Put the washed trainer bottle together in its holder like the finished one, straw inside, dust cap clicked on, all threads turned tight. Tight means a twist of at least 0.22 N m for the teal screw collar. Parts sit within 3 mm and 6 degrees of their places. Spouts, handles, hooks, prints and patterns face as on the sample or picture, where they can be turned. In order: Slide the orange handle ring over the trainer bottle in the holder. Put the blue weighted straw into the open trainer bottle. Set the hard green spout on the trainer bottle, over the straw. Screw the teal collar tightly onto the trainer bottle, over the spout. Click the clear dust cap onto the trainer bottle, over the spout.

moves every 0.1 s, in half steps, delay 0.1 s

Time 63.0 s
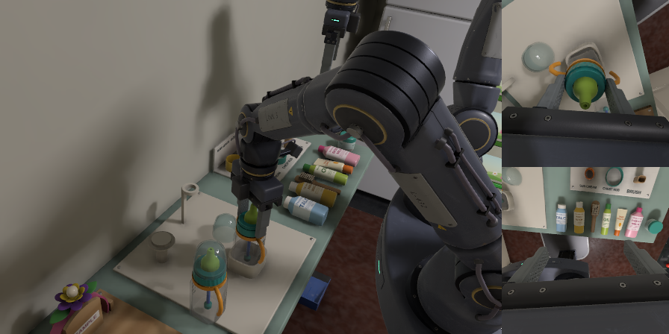C534 R553582480500600500528500596110e632520477 L514642408500600500545500410057e539539348

L502500498500610500500
L502500498500610500500
L502500498500606500500
L502500498500594500500
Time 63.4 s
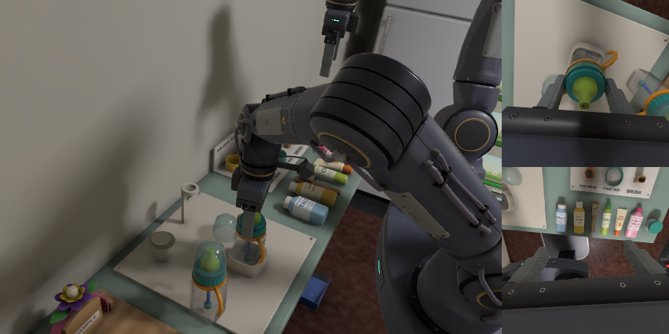C534 R553582480500600500528500596110e632520477 L514642408500600500466500406057e535544344

L502498498500578500500
L502498498500558500500e487518489
L502498498500540500500
L502498498500528500500
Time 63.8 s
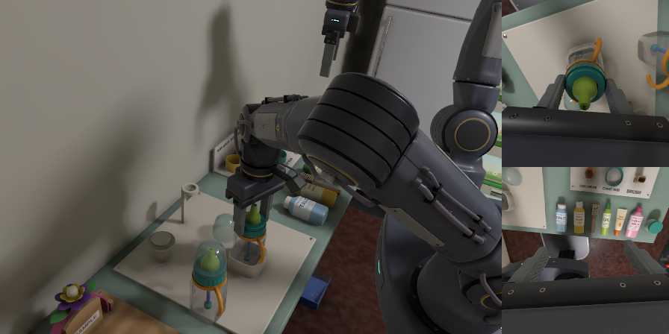C534 R553582480500600500528500596110e632520477 L515642408500600500424500435057e532547340

L502498500500518500500
L502498500498512502500
hold
hold
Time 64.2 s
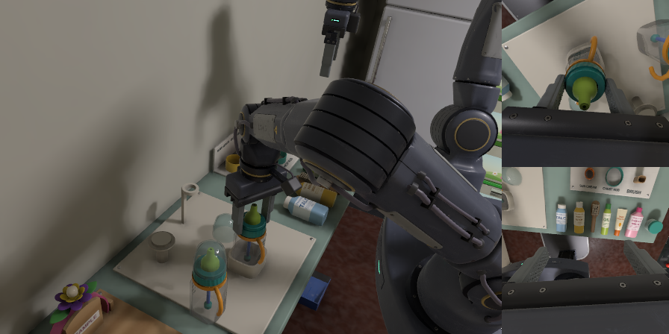C534 R553582480500600500528500596110e632520477 L514642408500600500418500443057e532549340

L502498498500504500514
hold
hold
hold
hold
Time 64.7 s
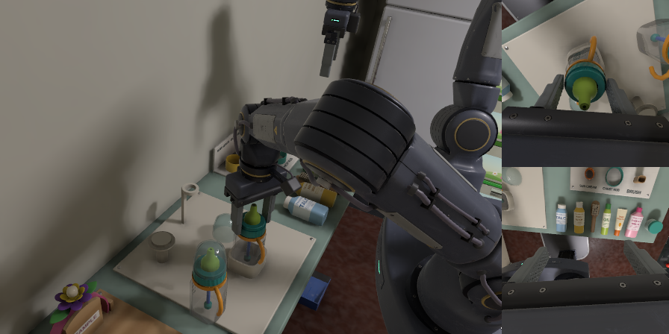C534 R553582480500600500528500596110e632520477 L515642408501600500417501444069e532549340

hold
L500498500
L500488500500496502500
L500474502500488502497
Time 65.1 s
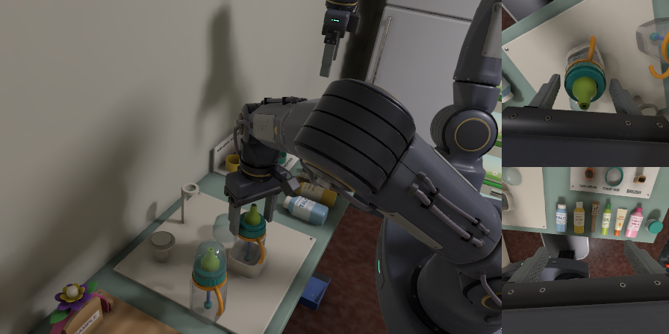C534 R553582480500600500528500596110e632520477 L514642408500600500417500445071e532549340

L495456512500474500500
L485450527500460500500
L472476549500448500500
L461510568500440500500
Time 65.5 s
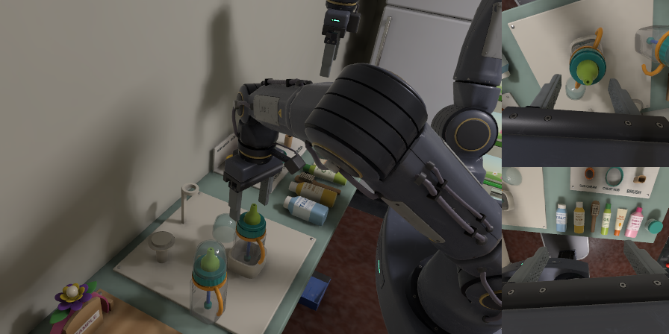C534 R553582480500600500528500596110e632520477 L512633412500600500431500428068e534545341

L457540572500442500500
L461556568500446500500
L472564549500454500500
L483562529500464502500
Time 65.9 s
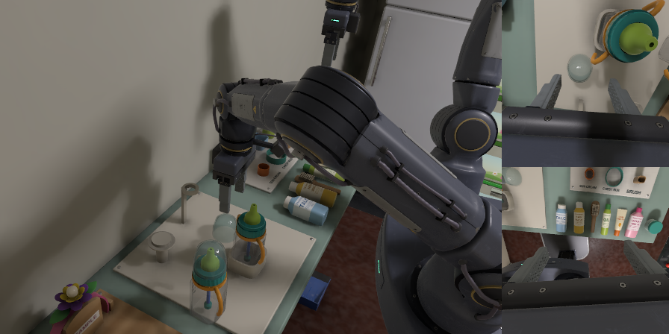C534 R553582480500600500528500596110e632520477 L503642427501600500466500406068e528552357

L493552512500476502500
L500536502500486502500
L502518498
L502504498502498500500
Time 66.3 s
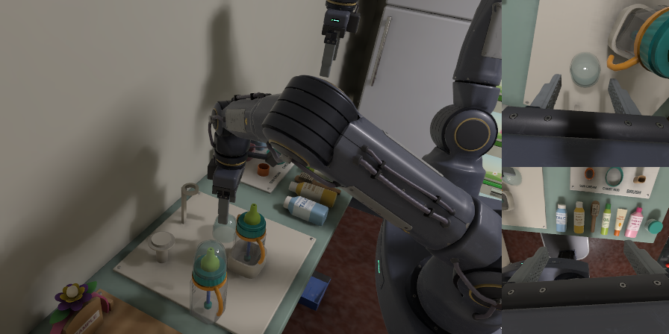C534 R553582480500600500528500596110e632520477 L502652429500600499482499402068e525558364

hold
hold
L500506500
L500516500
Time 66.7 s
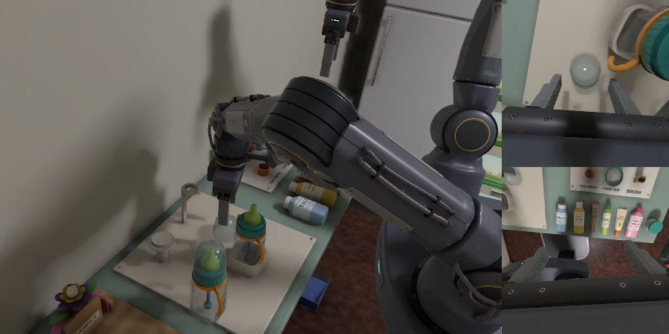C534 R553582480500600500528500596110e632520477 L502653430500600500482500402068e525558363

L500530498
L500538498
L502532498
L502522498
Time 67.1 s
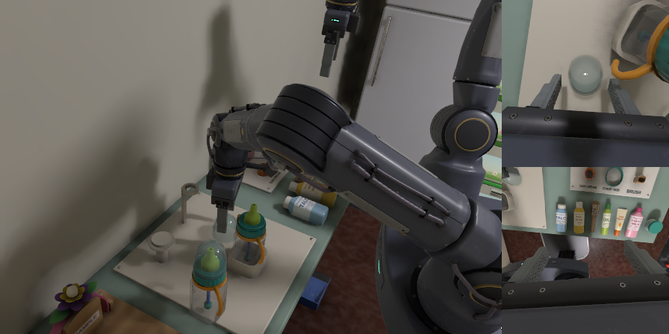C534 R553582480500600500528500596110e632520477 L501659430501600500482500402068e524561365

L502510498
hold
hold
L500498500500500500480
hold
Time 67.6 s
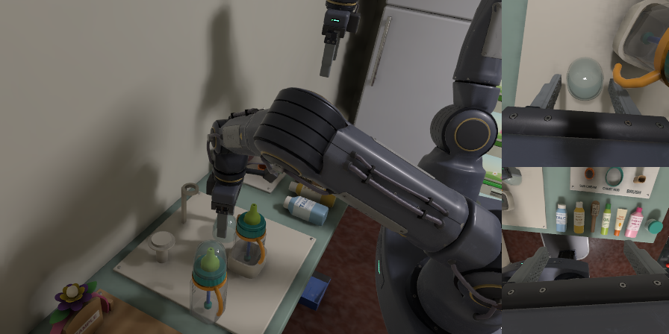C534 R553582480500600500528500596110e632520477 L502662429500600500482500402068e523563365

hold
hold
hold
hold
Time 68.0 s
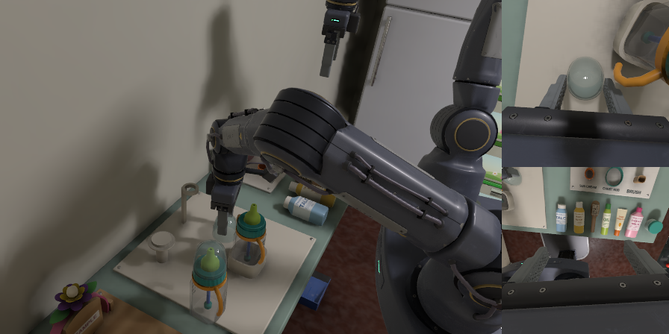C534 R553582480500600500528500596110e632520477 L501662430501600500482500402052e523563366

hold
hold
L502486498500498500500
L502468498500494500500
L502438500500488502500e511474487
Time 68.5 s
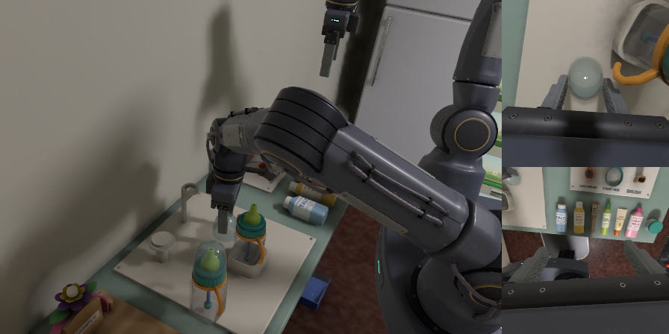C534 R553582480500600500528500596110e632520477 L501660429501600500483500401050e523563365

L502414500500484500500
L502398498500482500500
L502390498500480500500
L506390492500478500500
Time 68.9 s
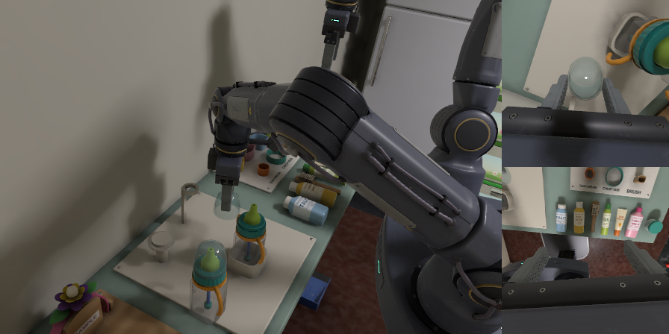C534 R553582480500600500528500596110e632520477 L502641429500600500495500400050e527555362

L511392483500476500500
L520398467500472500500
L532408448500468500500
L541430434500466500500
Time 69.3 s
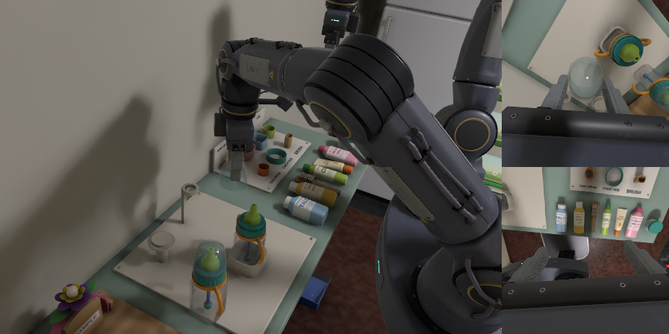C534 R553582480500600500528500596110e632520477 L505619425500600500514500401050e535543357

L545450428500464498500
L539488434498464498500
L529524447498466500500
L519554469500474500500
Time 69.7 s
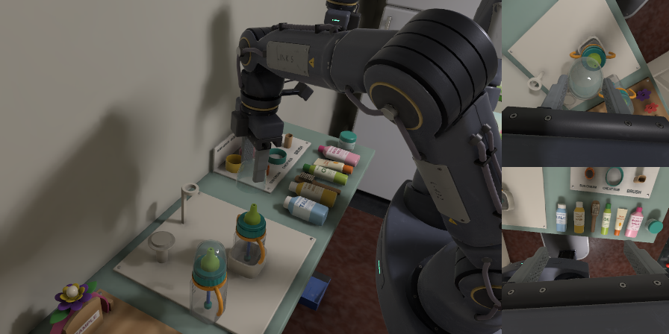C534 R553582480500600500528500596110e632520477 L513612411500600500540500408050e547533345

L509566486500480500500
L504556496500488498500
L504538498500492500500
L502520498
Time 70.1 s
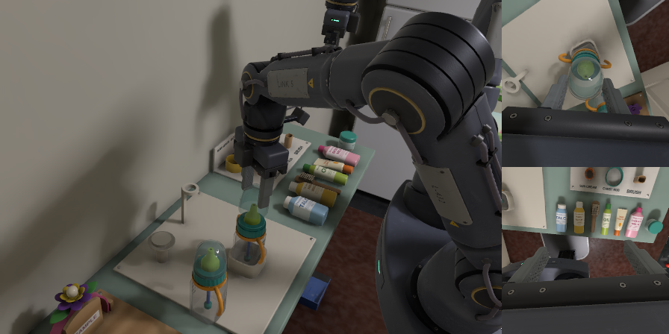C534 R553582480500600500528500596110e631520477 L514624408501600500551500414050e546533344

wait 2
L502498500500500500497
L502500500
L502508498
L502518498500500500490
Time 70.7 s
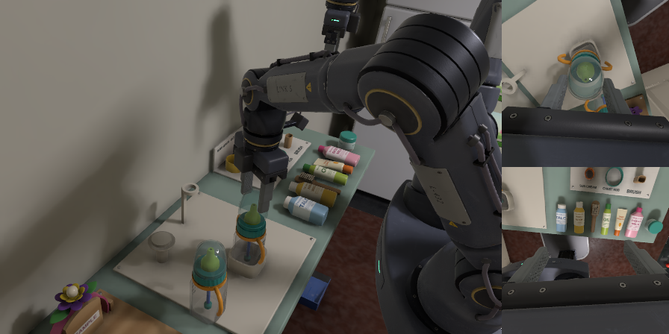C534 R553582480500600500528500596110e632520477 L514626408500600500552500415052e545534344

L502522498
L500520498
L500520498
L502520500
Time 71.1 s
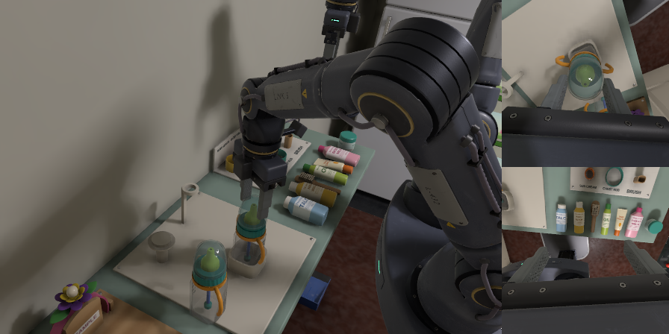C534 R553582480500600500528500596110e632520477 L514631408500600500552500415051e544535345

L504520500
L502526500
L502526498
hold
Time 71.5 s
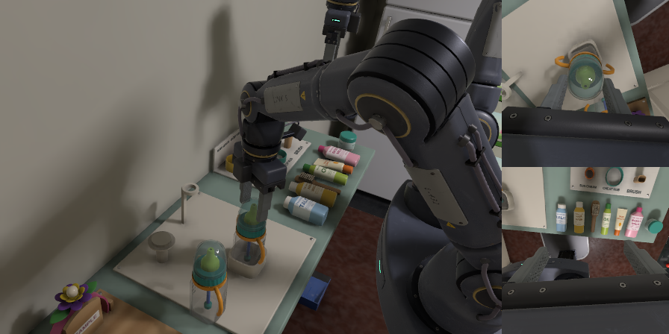C534 R554582480500600500528500596110e631520477 L514632408500600500552500415051e543536346

hold
L502518498
L502508498
L502500498
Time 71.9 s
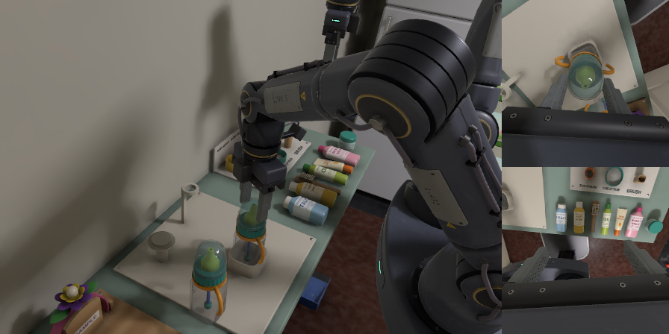C534 R553582480500600500528500596110e631520477 L514632408500600500552500415051e543536345

L502492498
hold
L504492500
hold
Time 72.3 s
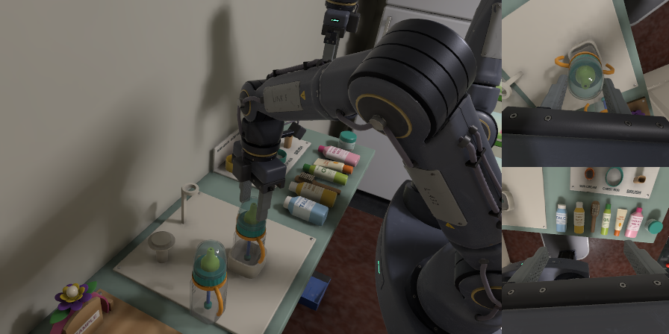C534 R553582480500600500528500596110e631520477 L514631408500600500552500415051e544535345

hold
hold
L502502500
L502506500500500500517
hold
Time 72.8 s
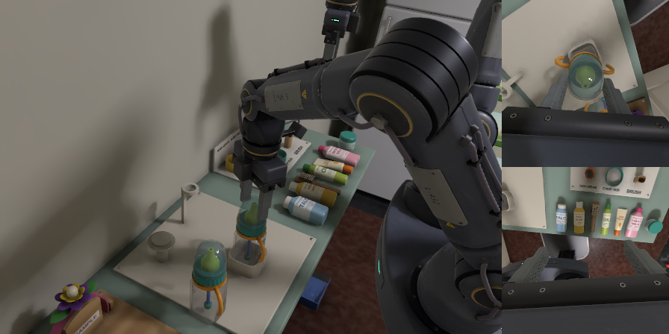C534 R553582480500600500528500596110e632520477 L514631408500600500552500415051e544535345

hold
L502500498
L502498498
L502490498
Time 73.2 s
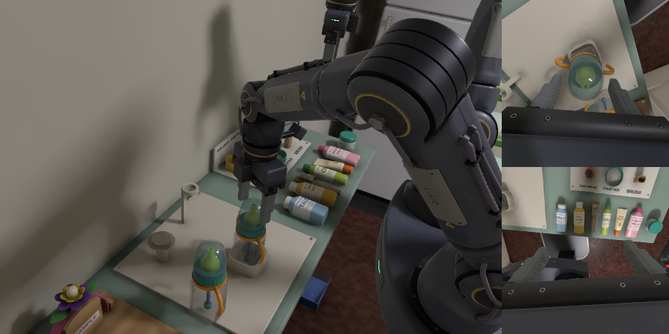C534 R553582480500600500528500596110e632520477 L514632408500600500552500415068e543535345

L502478498
L502458498
L504440498
L516428491
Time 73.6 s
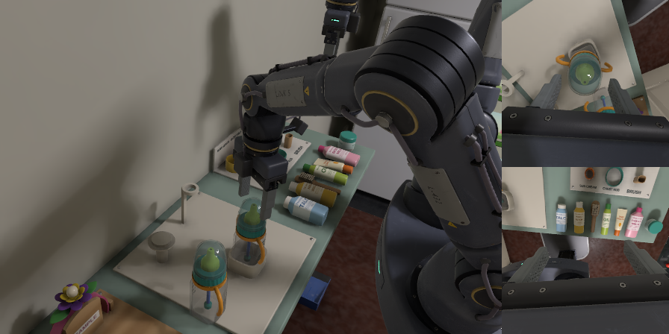C534 R553582480500600500528500596110e632520477 L515627408500600500553500415068e545534344

L529424481
L537432474
L539448474
L531464481
